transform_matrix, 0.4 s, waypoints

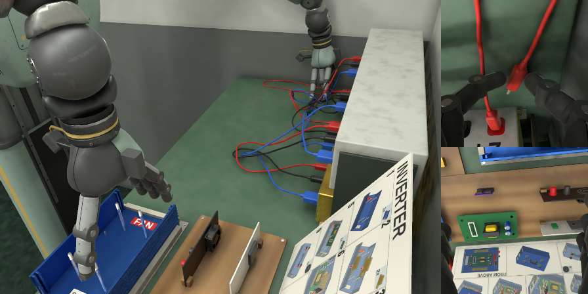R 474 -281 215, 0 0 -100, 0 100 0, 126, tips 0 -75 145, 23 74 147, 0 74 147, -23 74 147. L 602 622 25, 25 2 -97, 17 98 6, 17, tips 0 19 144, 23 -99 132, 0 -16 145, -23 -102 129. Base. Camera 759 -521 567, -38 73 -57, 91 42 -7
right matrix: -1.000 0.000 -0.002 0.474 0.000 1.000 -0.001 -0.281 0.002 -0.001 -1.000 0.215; gripper: 0.126; thumb: 0.000 -0.075 0.145; index: 0.023 0.074 0.147; middle: 0.000 0.074 0.147; ring: -0.023 0.074 0.147
left matrix: -0.954 0.170 0.249 0.602 0.180 0.984 0.018 0.622 -0.242 0.061 -0.968 0.025; gripper: 0.017; thumb: 0.000 0.019 0.144; index: 0.023 -0.099 0.132; middle: 0.000 -0.016 0.145; ring: -0.023 -0.102 0.129
base: 0.000 0.000 0.000

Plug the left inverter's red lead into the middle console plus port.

right matrix: -1.000 0.001 -0.003 0.474 0.001 1.000 -0.002 -0.281 0.003 -0.002 -1.000 0.215
left matrix: -0.954 0.169 0.249 0.602 0.180 0.983 0.023 0.623 -0.240 0.067 -0.968 0.020; gripper: 0.023; thumb: 0.000 0.021 0.145; index: 0.023 -0.103 0.128; middle: 0.000 -0.020 0.147; ring: -0.023 -0.104 0.128
